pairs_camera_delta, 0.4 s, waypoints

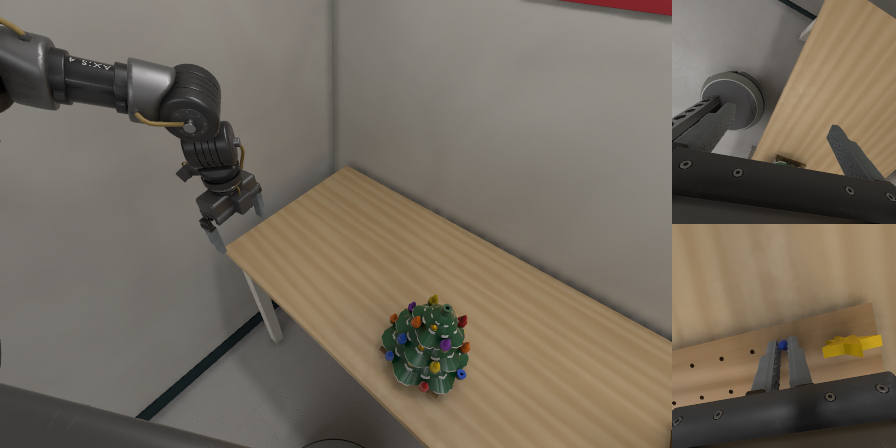R 727 514 582, -24 46 85, 70 -53 48, 11. L -206 10 636, 0 67 74, 52 -63 58, 110. Base. Camera 813, 0 -67 -74

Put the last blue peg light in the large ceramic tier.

R: position x=-51 y=-41 z=-10 rotation rx=+0.0 ry=-0.3 rz=-0.2 grip=-2 | L: position x=+0 y=+0 z=+0 rotation rx=-0.1 ry=-0.1 rz=-0.1 | base forward=+1 left=+0 turn_left=+0.0
